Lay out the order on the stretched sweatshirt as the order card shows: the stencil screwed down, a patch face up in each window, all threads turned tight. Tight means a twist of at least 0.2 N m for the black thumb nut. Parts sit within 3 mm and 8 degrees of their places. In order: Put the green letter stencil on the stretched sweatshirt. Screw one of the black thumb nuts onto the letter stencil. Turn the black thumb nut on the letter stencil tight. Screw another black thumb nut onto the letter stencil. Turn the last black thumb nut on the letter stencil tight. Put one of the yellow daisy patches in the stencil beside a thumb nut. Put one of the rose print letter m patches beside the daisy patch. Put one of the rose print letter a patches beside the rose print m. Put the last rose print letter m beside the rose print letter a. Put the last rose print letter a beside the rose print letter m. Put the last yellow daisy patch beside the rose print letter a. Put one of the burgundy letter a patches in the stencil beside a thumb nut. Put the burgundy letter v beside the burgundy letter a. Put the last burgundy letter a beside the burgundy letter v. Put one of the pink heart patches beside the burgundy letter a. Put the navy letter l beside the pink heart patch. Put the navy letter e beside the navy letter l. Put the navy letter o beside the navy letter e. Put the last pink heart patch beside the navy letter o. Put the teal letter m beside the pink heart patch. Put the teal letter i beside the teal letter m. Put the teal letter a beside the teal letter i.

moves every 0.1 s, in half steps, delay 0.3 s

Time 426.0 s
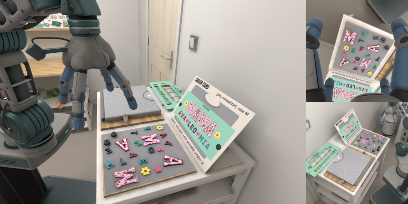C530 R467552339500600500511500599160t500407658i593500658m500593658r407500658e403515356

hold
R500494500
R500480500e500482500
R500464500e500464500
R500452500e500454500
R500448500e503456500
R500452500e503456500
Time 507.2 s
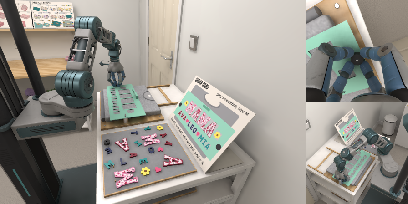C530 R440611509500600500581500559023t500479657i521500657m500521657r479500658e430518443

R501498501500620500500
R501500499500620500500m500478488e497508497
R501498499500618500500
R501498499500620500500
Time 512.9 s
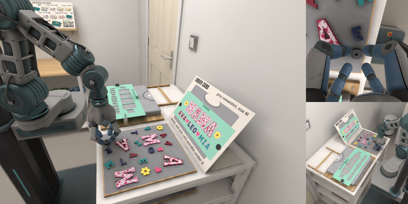C530 R454615376500600500406500535036t500472658i528500658m500527657r473500657e401502376

R500526503
R500522500
R500516500
R500510500
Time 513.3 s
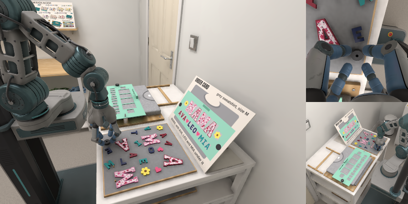C530 R454618377500600500406500535036t500472658i528500658m500527657r473500657e403502376

hold
hold
hold
Rt500506500i495500500m500496501r504500501
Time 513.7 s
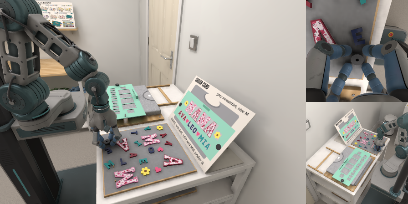C530 R454621377500600500406500535036t500472658i528500658m500527657r473500657e406503376

hold
Rt500506500i495500500m500495500r505500500
Rt500506500i495500500m500494500r506500500
Rt500506500i495500500m500494500r506500500
Rt500501500i495500500m500499500r506500500
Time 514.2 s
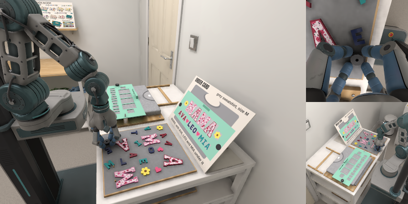C530 R454621377500600500406500535029t500477658i525500658m500525658r475500658e406503376

Rt500504498i497500499m500495498r504500498
Rt500508496i491500496m500489495r510500495
Rt500512494i485500492m500483491r516500491
Rt500513494i483500491m500481490r518500491
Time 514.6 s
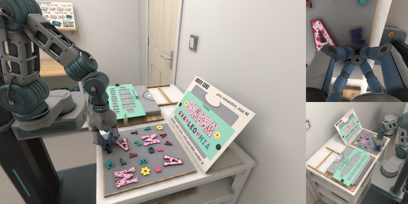C530 R454621377500600500406500535022t500480659i521500658m500522659r479500659e406503376

R500494500r517500491
R500482500
R501462501m500482491
R501442504500498500500
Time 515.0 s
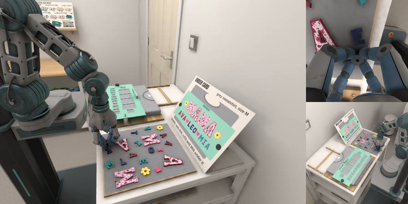C530 R454621377500600500406500535020t500482658i520500657m500520658r481500658e406503376

R506432519500490500500
R514430539500478500500
R526442568499466501500
R535462595499460501500
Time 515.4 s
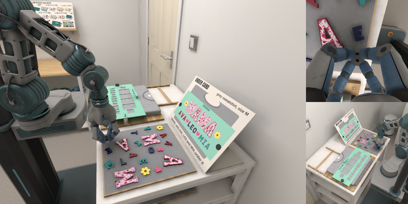C530 R455616377500600500406500535020t500482658i520500657m500520658r481500658e400501376

R540482612500458503500
R541494617501458501500
R537500604501460501500
R528500582500462500500e545508532
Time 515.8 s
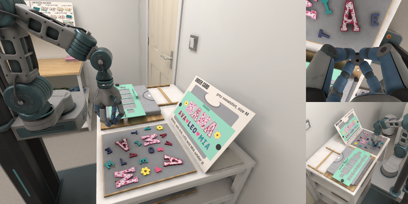C530 R459602390501600499401501514019t500482658i520500657m500520658r481500657e398500377

R519500553501472499500
R506500527501486499500
R504500510501494499500
hold
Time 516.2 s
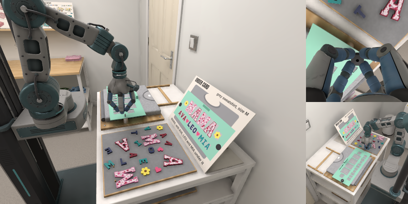C530 R468601411499600499401499484019t500482658i519500657m500520658r481500657e411501383

hold
hold
hold
hold
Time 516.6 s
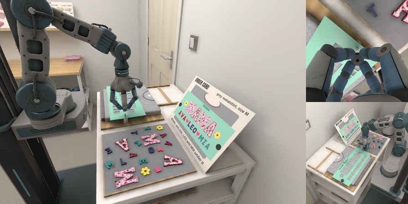C530 R468601415500600499403500477019t500482658i519500657m500520658r481500657e412502385

R503508500
R506516500
R503524500
R500524500
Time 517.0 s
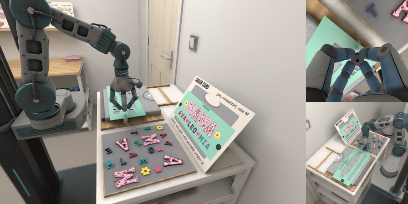C530 R468601415500600500403500478019t500482658i519500657m500520658r481500657e412502385

R500518500
R500512500
R500510500
R500508500
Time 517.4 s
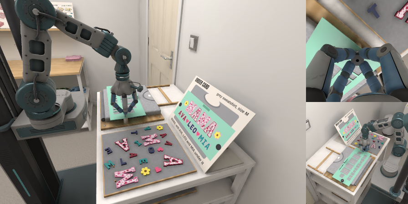C530 R469605415500600500403500478019t500482658i519500657m500520658r481500657e415502386

R500506500
R500504500
R500504500
R500506500
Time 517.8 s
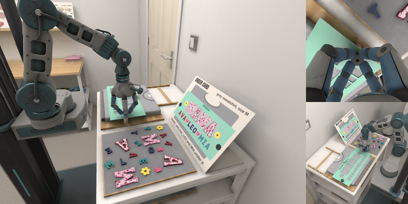C530 R469608415500600500403500478019t500482658i519500657m500520658r481500657e416503386

hold
hold
hold
R500504500
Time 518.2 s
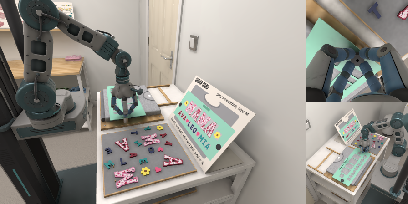C530 R469609415500600500403500478019t500482658i519500657m500520658r481500657e416503387

R500508500
R500508500500502500500
R500506500500504500500
R500504500500512500500
R500504500500526500500
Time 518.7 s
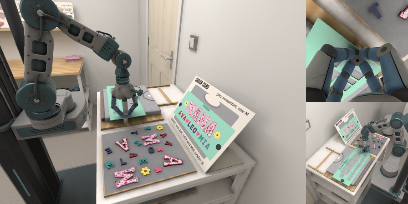C530 R469610415500600500403500478019t500482658i519500657m500520658r481500657e417503387

R500502500500562500500
R500502500500598500500
R500502500500616500500
R500502500500620500500
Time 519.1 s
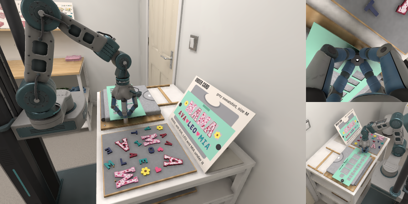C530 R469611415500600500400500493019t500482658i519500657m500520658r481500657e417503387

R501502501500620500500e496506501
R501502501500620500500
R501502501500622500500t500511495i483501491r516501492
R501502501500620500500
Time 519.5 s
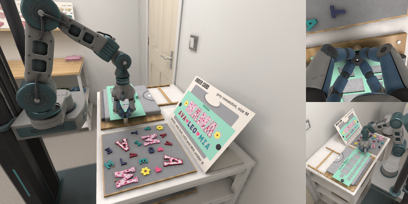C530 R469611415500600500421500561019t500482658i519500657m500520658r481500657e417503387

R501502501500620500500
R501502501501620499500
R503502503501620499500e496506501
R503502503500620500500
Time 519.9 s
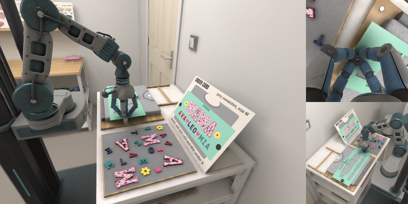C530 R469611415500600500496500600020t500482658i520500657m500520658r481500657e417504387

R504502502500620500500
R504502502500620500500
R504502502501620499500
R504502502501620499500e494508503
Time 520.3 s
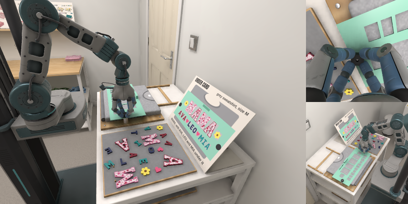C530 R468611415500600500575500566020t500482658i519500657m500520658r481500657e416505387

R504502502501620499500
R503502500501620499500
R504502499501620499500
R504502499500622500500
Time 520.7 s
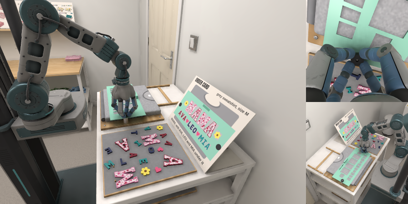C530 R468611415500600500597500474020t500481658i519500657m500520657r481500657e416505388

R504502499500622500500e494508503
R504502499500620500500
R503502500500620497500
R503502500500620500500
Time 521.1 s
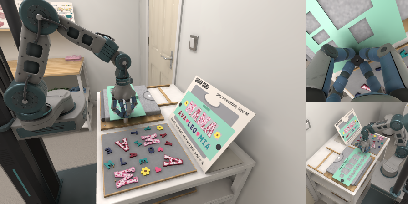C530 R468611415500600500551500414020t500482658i519500657m500520658r481500657e415506388

R501502499500620500500
R501502499500612500500e493508504
R501502499499572499500
R501502499499528499500
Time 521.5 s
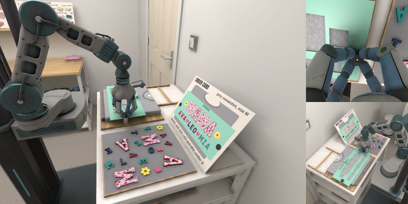C530 R469611415499600500456500410020t500482658i519500657m500520658r481500657e414507388

hold
hold
Rt500509496i488500494m500487494r513500494
R501504499500496500500t500503499i496500498m500495498r504500498
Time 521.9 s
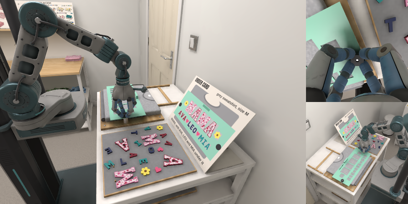C530 R469611415500600500423500437020t500482658i519500657m500520658r481500657e413508389

R501504499500488500500t500499500i501500500m500501500r499500500
R501504499500474500500t500497500i503500500m500503500r497500500
R501504499500436500500t500495500i505500500m500505500r495500500
R500502500500400500500t500493499i506500500m500505499r495500499
R500498500500382500500t500495499i503500500m500502499
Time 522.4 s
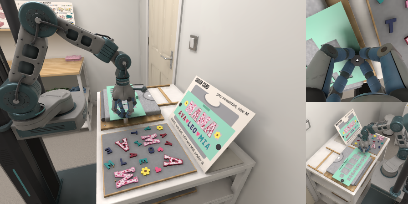C530 R469611415500600500425500434022t500481658i520500657m500521658r479500658e413508389

R500498500500380500500t500498500r499500500
R500500500500380500500m500499500e501500499
R500500500500378500500
R500500500500378500500
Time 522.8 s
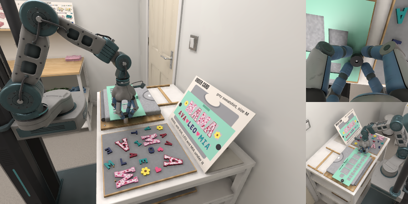C530 R469611415500600500478500402033t500474657i526500657m500526657r474500657e415507388

R501500501500380500500
R500500500500380500500
R500500500500380500500
R500500500500380500500
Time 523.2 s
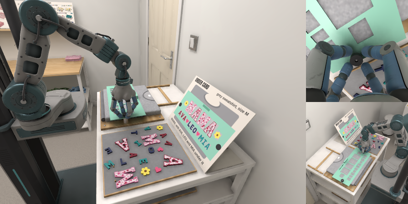C530 R469611415500600500562500421032t500474658i526500657m500525657r474500658e415506388

R500500500499380501500e500502503
R500500500499380499500
R499500501500380500500
R501500501500378500500
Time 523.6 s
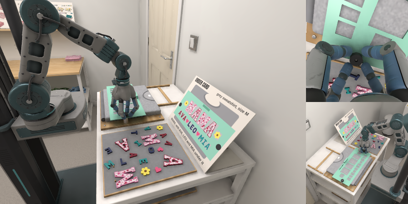C530 R469611415500600501600500498032t500474658i526500657m500525657r474500658e416505387

R500500500500378500500
R499500499499380499500
R500500500499380499500
R501500501500380500500
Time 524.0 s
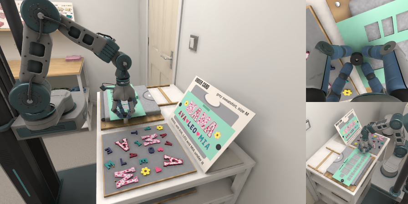C530 R469611415500600500573500568032t500474658i526500657m500525657r474500658e417505387

R499500501499380501500e499502501
R500500500499380499500
R500500500499380499500
R500500500500380500500
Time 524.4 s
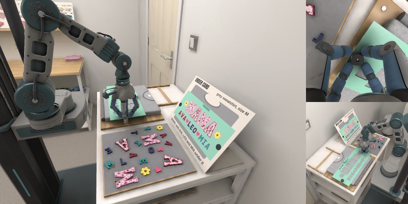C530 R469611415500600501482499598032t500474658i526500657m500525657r474500658e417504387

R500500500500380500500
R500500500500380500500
R500500500500388500500
R500500500500428500500
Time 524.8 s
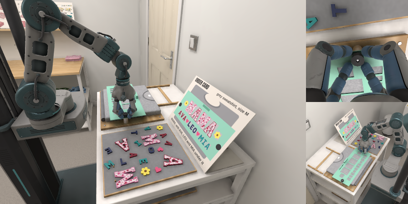C530 R469611415500600500419500558032t500474658i526500657m500525657r474500658e418504387

R500500500500472500500
hold
R500500500
hold
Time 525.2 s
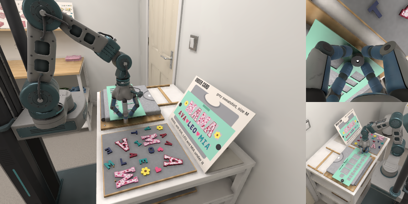C530 R469611415500600500403500477032t500474658i526500657m500525657r474500658e418503387

Rt500506500i496500500m500496500r505500500
hold
R500500500500502500500t500506500i496500500m500496500r505500500
Rt500506500i495500500m500501500r505500500
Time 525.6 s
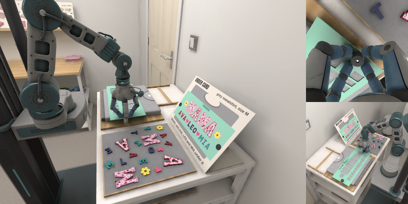C530 R469611415500600500403500475032t500474658i526500657m500525657r474500658e418503387

R500500500500506500500t500501500m500501500r503500500
R500500500500516500500t500504497i495500497m500493497r506500497
R500500500500544500500t500508495i489500494m500487494r512500493
R500500500500582500500i489500494m500487495e494506500
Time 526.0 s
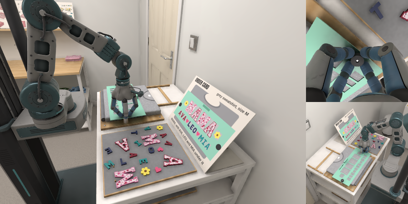C530 R469611415500600500403500476024t500480658i522500657m500523658r479500658e418503387

R500498500500610500500t500508496i488500494r512500494
R500498500500620500500t500509496i487500493m500487494r513500493
R501498501500620500500i485500493m500486494r515500493
R501498501500620500500t500510495i485500492m500485492r516500492
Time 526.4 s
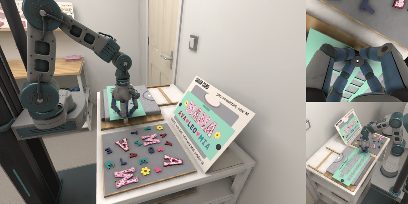C530 R469612415500600500400500509021t500482657i520500657m500521657r481500657e418503387

R501498501500620500500
R501498501500620500500m500485493e493506501
R501498501500622500500
R501498501500622500500
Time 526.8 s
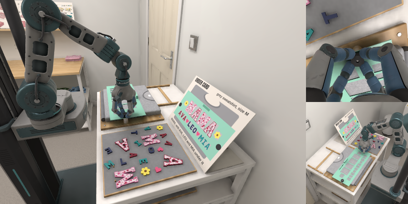C530 R469612415500600500443500582020t500482657i520500657m500521657r481500657e418504387

R503498503500620500500
R503496503500620500500
R503498503501620499500
R504498502501620499500e493506501
